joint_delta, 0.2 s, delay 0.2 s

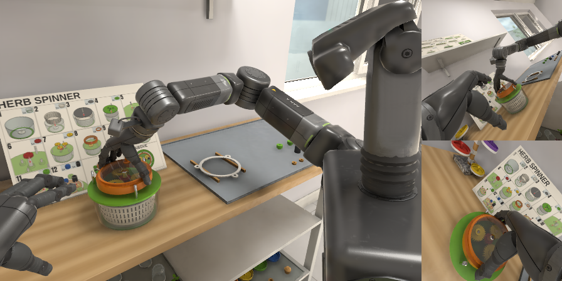R joints 124 30 -98 98 75 -83 78, 573 -95 114, 0 0 -100, 99 -15 0, 96, tips 15 -26 117, 22 117 118, 4 116 120, -12 112 119, -29 108 100. L joints 122 65 -109 99 5 48 91, 503 158 181, 15 -75 -64, -12 63 -77, 96, tips 15 12 123, 21 -106 124, 4 -106 125, -13 -107 122, -28 -104 102. Torso joints 171. Base. Camera 182 385 467, 30 -86 -40, -94 -34 2

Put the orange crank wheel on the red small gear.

R491503496509489505509500t496510503i498482506m501490502r502492502 B500500500
